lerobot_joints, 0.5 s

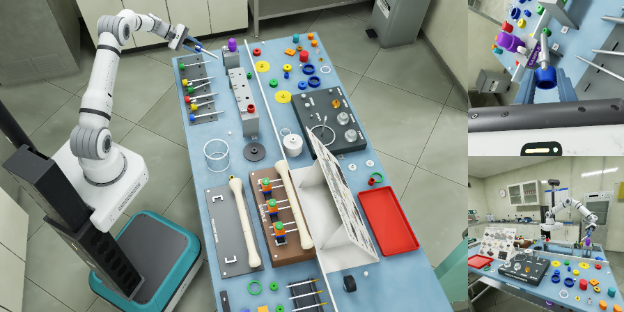R joints -19 59 72 -65 62 -12, 772 58 162, 37 -72 -59, -81 7 -59, 30. Torso joints 614. Base. Camera -402 -901 1466, 47 32 -82, 50 -86 -5
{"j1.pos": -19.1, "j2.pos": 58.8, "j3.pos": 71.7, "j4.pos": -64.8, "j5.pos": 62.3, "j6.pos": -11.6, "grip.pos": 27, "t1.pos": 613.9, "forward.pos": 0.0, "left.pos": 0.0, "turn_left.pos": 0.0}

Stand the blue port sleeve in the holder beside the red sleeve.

{"j1.pos": -13.6, "j2.pos": 52.0, "j3.pos": 78.4, "j4.pos": -61.3, "j5.pos": 57.5, "j6.pos": 4.9, "grip.pos": 1, "t1.pos": 613.9, "forward.pos": 0.0, "left.pos": 0.0, "turn_left.pos": 0.0}
